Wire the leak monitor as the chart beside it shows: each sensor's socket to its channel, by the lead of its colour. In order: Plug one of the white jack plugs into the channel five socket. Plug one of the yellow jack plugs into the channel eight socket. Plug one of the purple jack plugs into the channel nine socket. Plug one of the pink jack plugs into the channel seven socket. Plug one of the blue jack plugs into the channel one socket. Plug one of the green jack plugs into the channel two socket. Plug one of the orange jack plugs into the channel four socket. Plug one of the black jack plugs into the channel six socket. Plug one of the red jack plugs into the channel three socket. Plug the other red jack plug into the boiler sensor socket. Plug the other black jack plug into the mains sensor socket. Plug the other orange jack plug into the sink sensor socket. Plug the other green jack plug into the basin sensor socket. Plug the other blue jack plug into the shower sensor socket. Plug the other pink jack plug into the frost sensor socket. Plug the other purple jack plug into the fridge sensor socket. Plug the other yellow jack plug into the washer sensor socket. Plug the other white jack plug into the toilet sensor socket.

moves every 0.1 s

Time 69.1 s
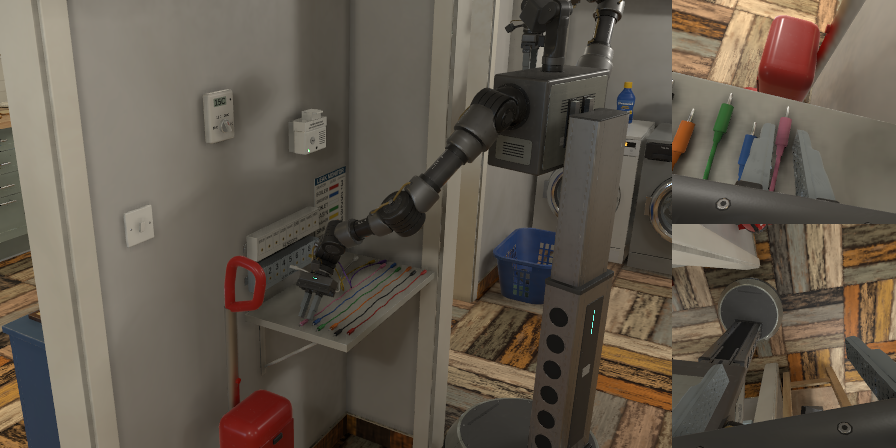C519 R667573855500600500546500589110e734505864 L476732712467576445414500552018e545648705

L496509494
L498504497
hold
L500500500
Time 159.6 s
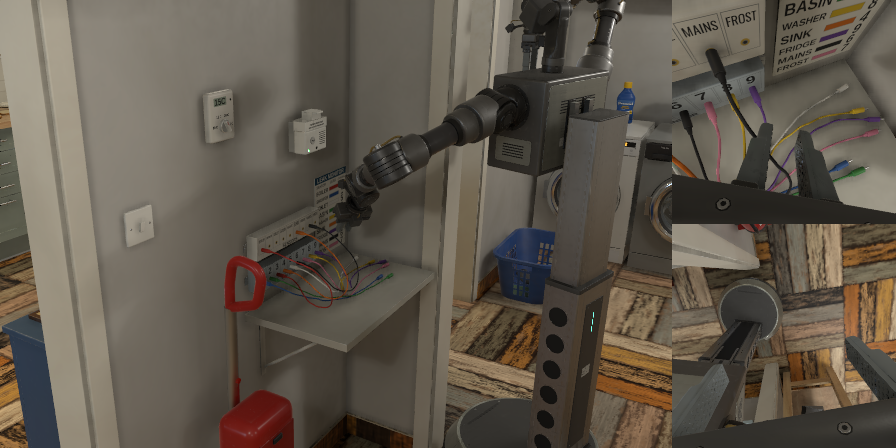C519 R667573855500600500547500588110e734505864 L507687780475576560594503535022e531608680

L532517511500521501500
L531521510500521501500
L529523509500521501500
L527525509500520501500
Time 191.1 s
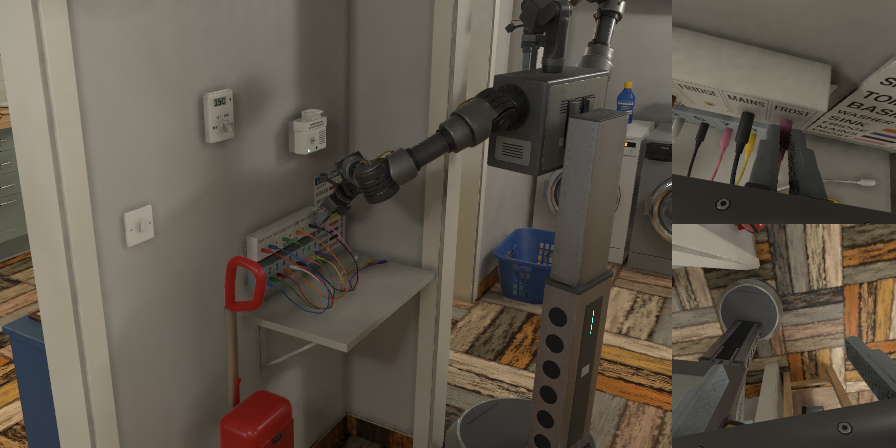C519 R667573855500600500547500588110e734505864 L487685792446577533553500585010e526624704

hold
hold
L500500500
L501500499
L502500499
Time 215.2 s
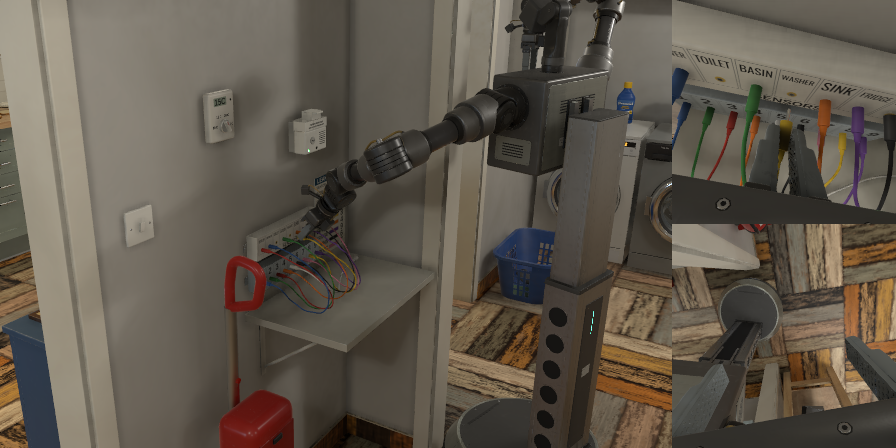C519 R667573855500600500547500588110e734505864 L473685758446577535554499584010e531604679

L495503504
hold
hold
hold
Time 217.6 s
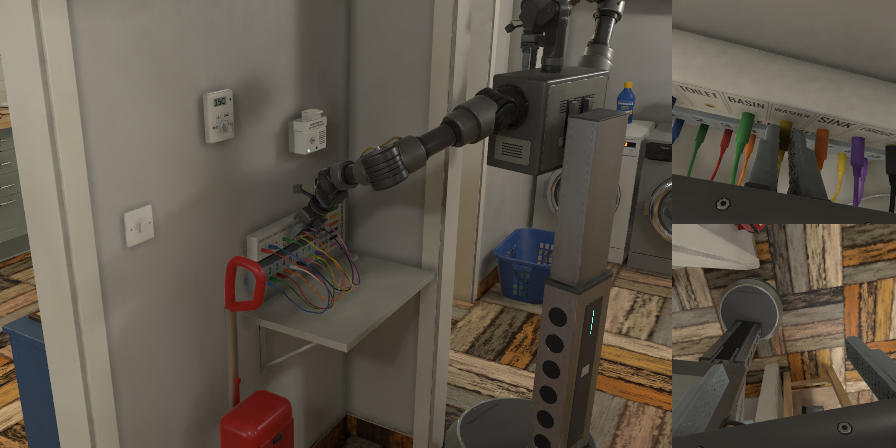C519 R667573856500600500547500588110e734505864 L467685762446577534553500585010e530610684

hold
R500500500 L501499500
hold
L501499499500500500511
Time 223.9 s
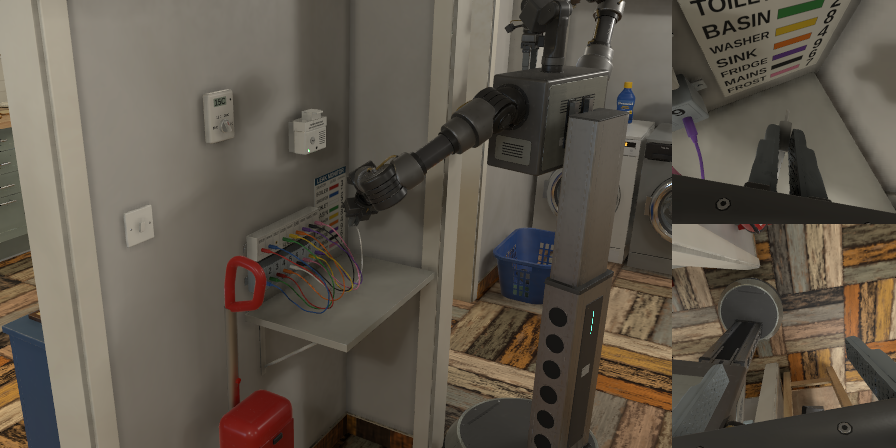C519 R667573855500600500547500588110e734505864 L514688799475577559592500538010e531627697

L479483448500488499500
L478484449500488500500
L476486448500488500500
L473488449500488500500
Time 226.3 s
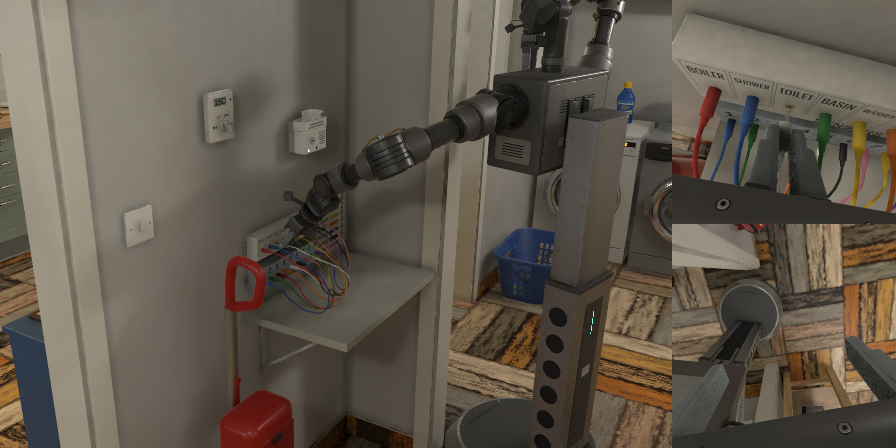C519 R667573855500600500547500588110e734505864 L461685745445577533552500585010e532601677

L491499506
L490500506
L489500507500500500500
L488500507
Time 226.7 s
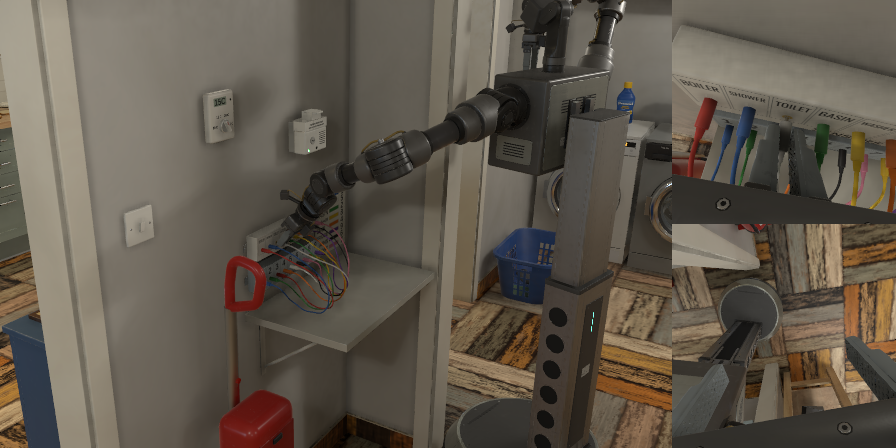C519 R667573855500600500547500588110e734505864 L459685746446578533553500585010e531604679

L487500507
L486500507
R496500502 L486500508
hold
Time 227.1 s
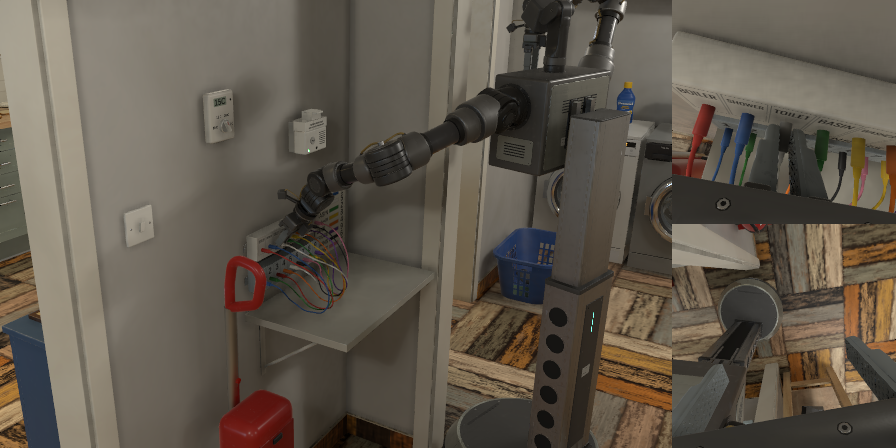C519 R668572855500600500547500588110e734505864 L457685747447578532553500585010e530606681

L494500504502500502500
R497501502 L498500502
L500500500
R498501502 L502500499
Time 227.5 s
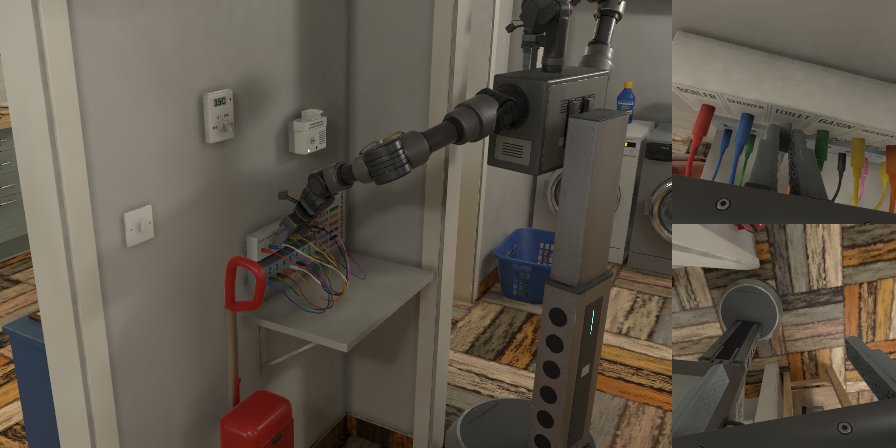C519 R667573855500600500547500588110e734505864 L457685747446577534553500585010e531605680

R499500501
hold
L502500500
L502500499
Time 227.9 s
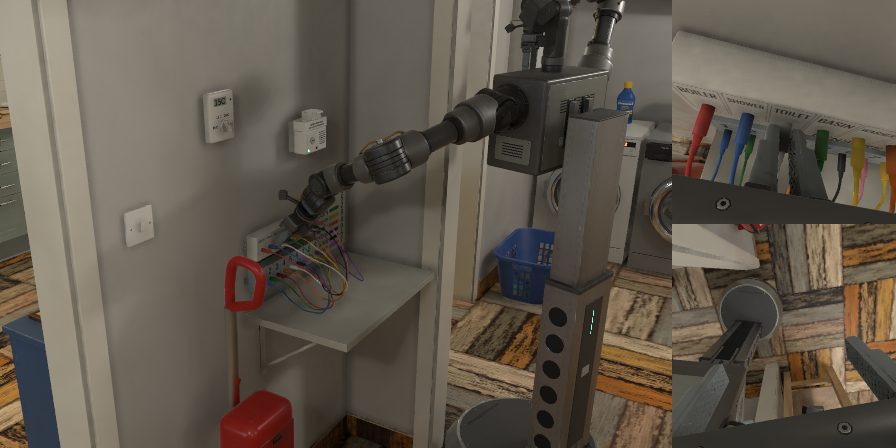C519 R667573855500600500547500588110e734505864 L457685747446577534553500585010e531604679

L502500499500500500500
hold
hold
L502500500500500500511
hold
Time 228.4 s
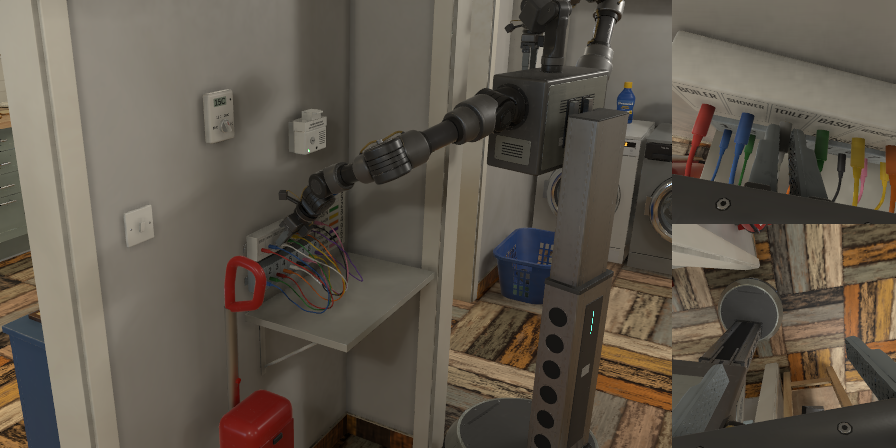C519 R667573856500600500547500588110e734505864 L458685747446577534553500585014e531604679

hold
L500499499
L502494499
L505485497
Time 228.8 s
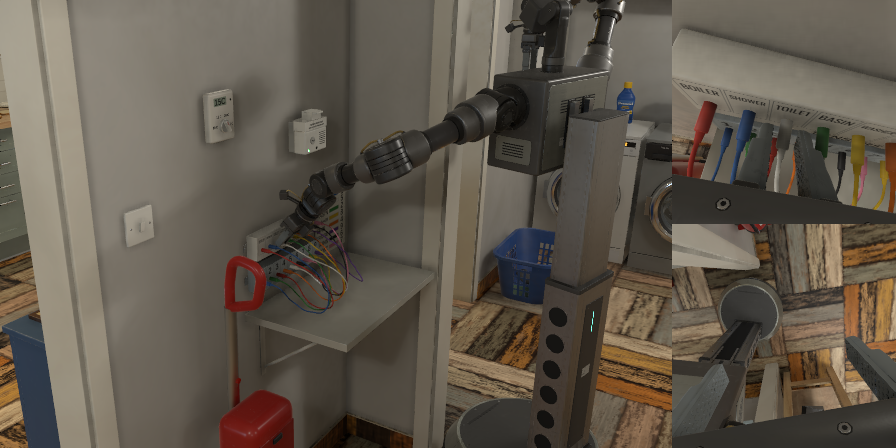C519 R667573855500600500547500588110e734505864 L458684747446577534553500585021e531603678

L515478494499500498507
L528474491498500496500
L538473490497500494513
L543474489496500493500
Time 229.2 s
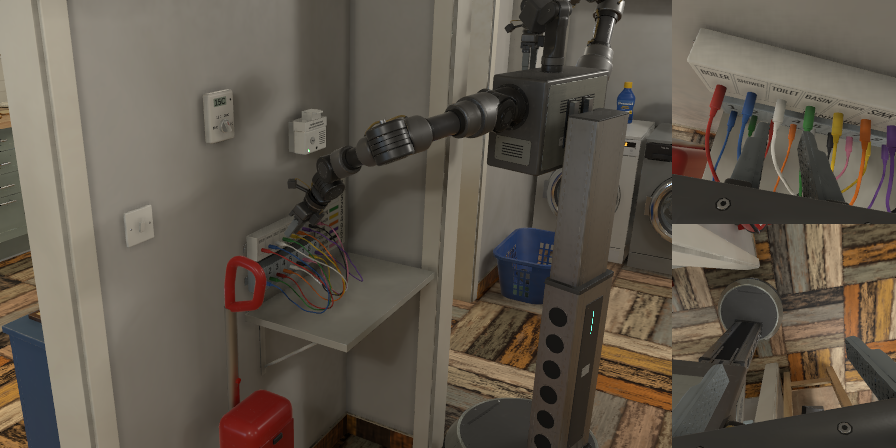C519 R667573855500600500547500588110e734505864 L468675743449580532553500585034e532589674

L544475489495500493507
L545476488495500492500e508457493
L543477488496500492506
L541477489496500493500
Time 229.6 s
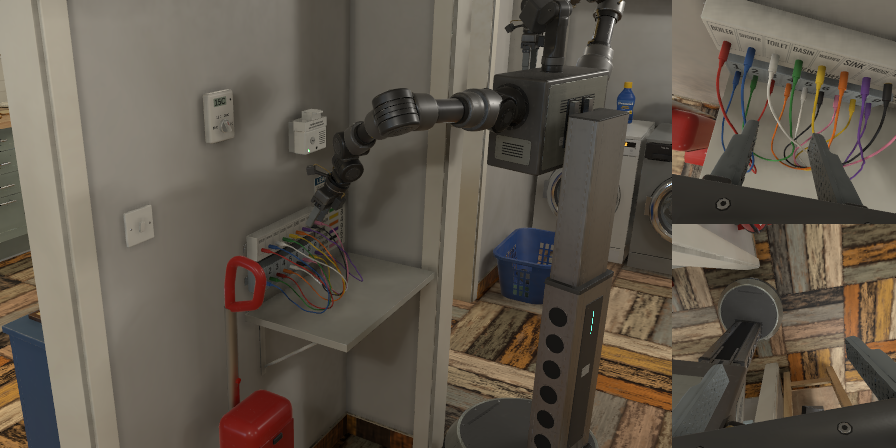C519 R667573856500600500547500588110e734505864 L483666739456586527552500585047e535571671

L536481490497500494500
L527485493498500495500
L517491496
L507496499499500498500
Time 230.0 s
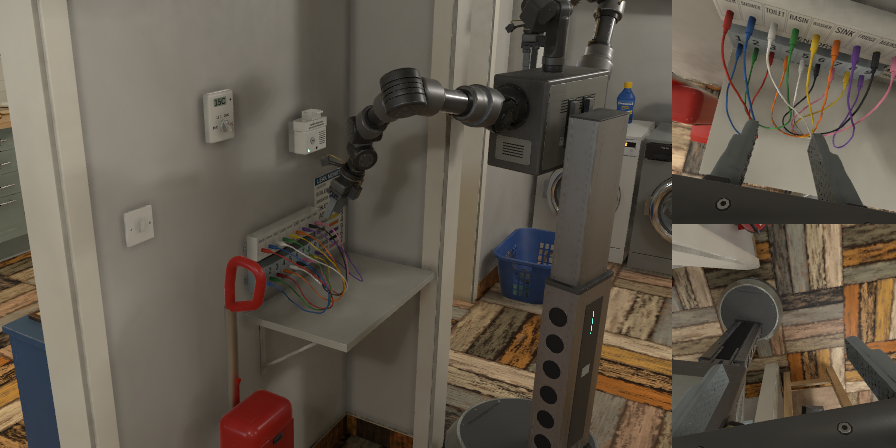C519 R667573855500600500547500588110e734505864 L497658735462590523552500585047e538560670

L501500500499500499503
L499501500
hold
hold
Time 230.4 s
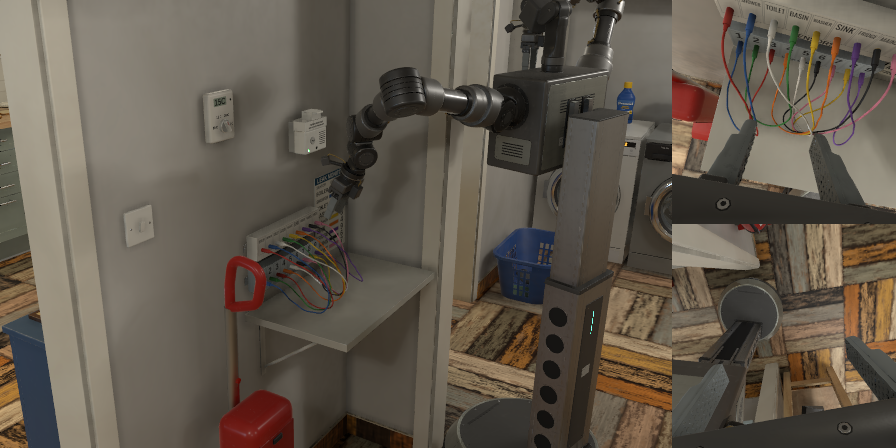C519 R667573855500600500547500588110e734505864 L497658735463590523552500585050e538560670

hold
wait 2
L500500500
hold
hold
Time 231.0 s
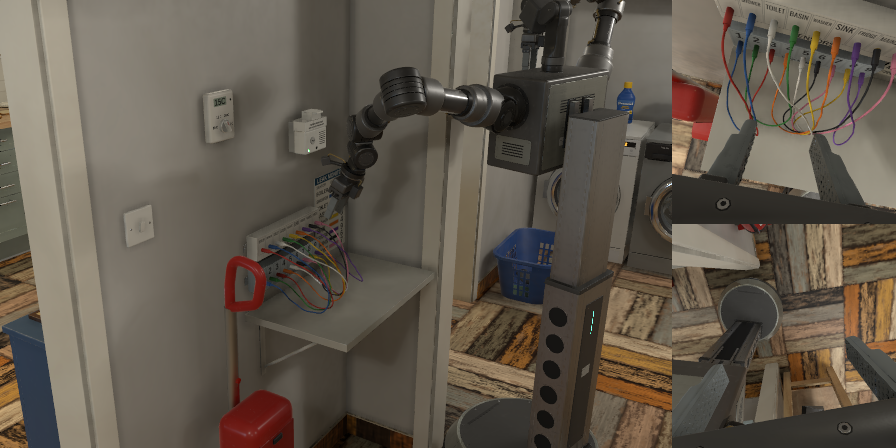C519 R667573855500600500547500588110e734505864 L497658735463590523552500585050e538560670

hold
L501499501
hold
hold
hold
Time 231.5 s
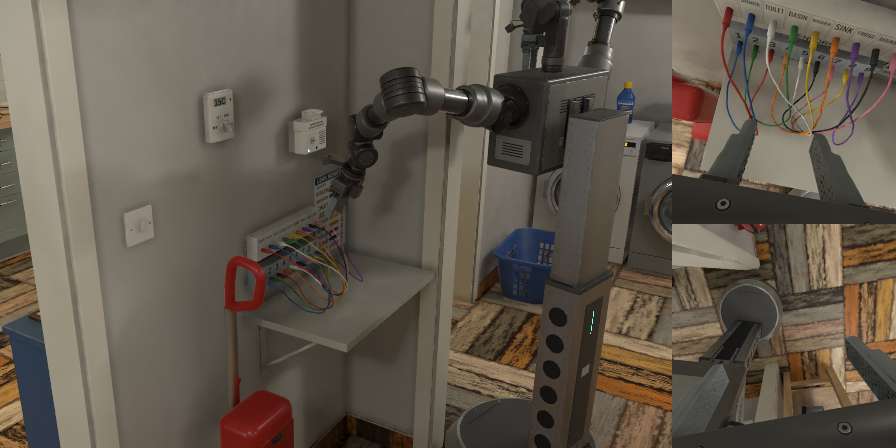C519 R667573855500600500547500588110e734505864 L497658735463590523552500585050e538560670

hold
hold
hold
hold
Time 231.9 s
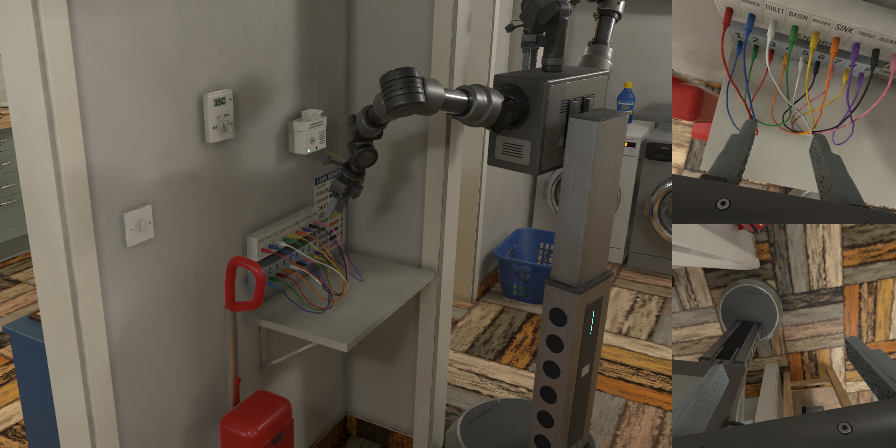C519 R667573855500600500547500588110e734505864 L497658735463590523552500585050e538560670

hold
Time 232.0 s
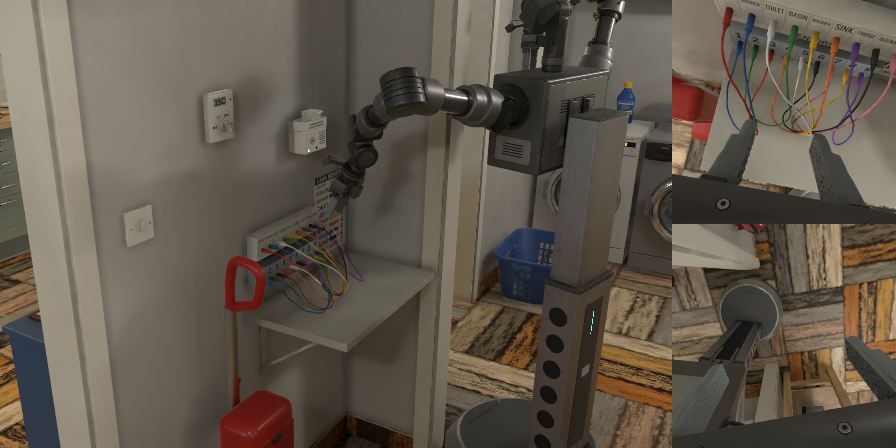C519 R667573855500600500547500588110e734505864 L497658735463590523552500585050e538560670

hold
hold
hold
hold
hold
L500500500
done
